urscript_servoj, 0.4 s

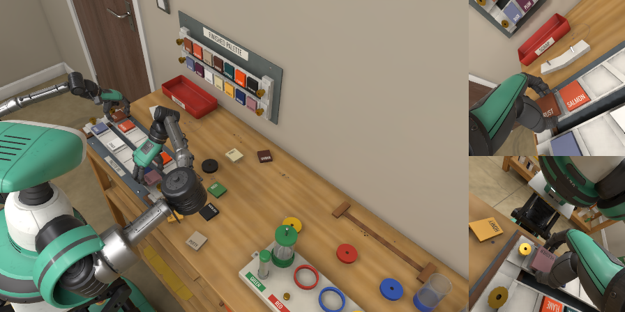R joints 118 9 -102 79 141 -98 -112, 408 40 64, -1 0 -100, -100 0 1, 45, tips 16 17 124, 23 78 125, 6 78 125, -10 43 56, -22 41 51. L joints 142 97 -119 120 75 -66 27, 490 389 62, 0 -1 -100, -100 0 0, 46, tips 15 -16 124, 24 -76 125, 6 -76 125, -10 -42 56, -22 -42 51. Torso joints 159. Base. Camera 64 -754 1042, 46 51 -73, 74 -68 -1
servoj([2.0681, 0.1505, -1.7788, 1.3715, 2.4579, -1.7181, -1.9540]) # right
rq_move(134) # right
set_thumb([0.016, 0.017, 0.124]) # right
set_index([0.023, 0.078, 0.125]) # right
set_middle([0.006, 0.078, 0.125]) # right
set_ring([-0.010, 0.043, 0.056]) # right
set_little([-0.022, 0.041, 0.051]) # right
servoj([2.4741, 1.6843, -2.0751, 2.0989, 1.3161, -1.1581, 0.4722]) # left
rq_move(134) # left
set_thumb([0.015, -0.016, 0.124]) # left
set_index([0.024, -0.076, 0.125]) # left
set_middle([0.006, -0.076, 0.125]) # left
set_ring([-0.010, -0.042, 0.056]) # left
set_little([-0.022, -0.042, 0.051]) # left
set_torso([0.159])
set_base([0.000, 0.000, 0.0000])

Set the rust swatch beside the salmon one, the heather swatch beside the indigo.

servoj([2.0612, 0.1481, -1.7788, 1.3756, 2.4461, -1.7267, -1.9737]) # right
rq_move(174) # right
set_thumb([0.016, 0.040, 0.119]) # right
set_index([0.022, 0.066, 0.124]) # right
set_middle([0.006, 0.067, 0.122]) # right
set_ring([-0.011, 0.043, 0.055]) # right
set_little([-0.021, 0.041, 0.052]) # right
servoj([2.4667, 1.6995, -2.0779, 2.1230, 1.2810, -1.1446, 0.4955]) # left
rq_move(173) # left
set_thumb([0.016, -0.037, 0.120]) # left
set_index([0.023, -0.065, 0.124]) # left
set_middle([0.006, -0.067, 0.123]) # left
set_ring([-0.010, -0.043, 0.056]) # left
set_little([-0.022, -0.042, 0.050]) # left
set_base([0.000, 0.000, -0.0004])
